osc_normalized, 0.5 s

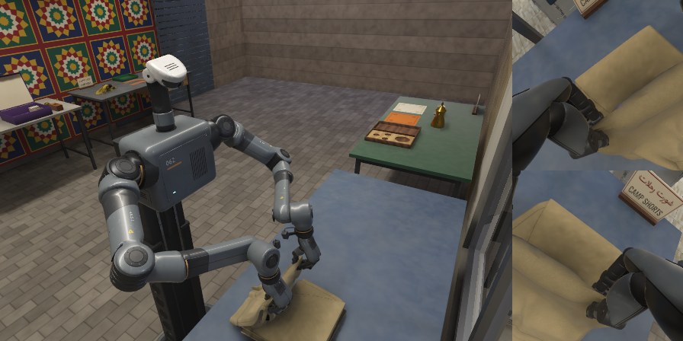R 498 -51 183, -47 4 -88, 88 5 -47, 4, tips 15 30 124, 24 49 125, 6 53 125, -13 50 122. L 489 130 180, -46 -7 -89, -89 -5 46, 3, tips 15 -31 124, 24 -50 125, 6 -51 125, -13 -49 122. Base. Camera 915 -631 1071, -54 69 -49, 80 59 -5

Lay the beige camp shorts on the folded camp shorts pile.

[0.237, 0.009, -0.109, 0.007, -0.052, -0.001, 0.99, 0.000, 0.000, 0.000, 0.000, 0.000, 0.000, 0.000, 0.000, 0.000, 0.000, 0.000, 0.000, 0.238, 0.008, -0.117, 0.003, -0.057, -0.003, 1.00, 0.000, 0.000, 0.000, 0.000, 0.000, 0.000, 0.000, 0.000, 0.000, 0.000, 0.000, 0.000, 0.000, 0.000, 0.000]
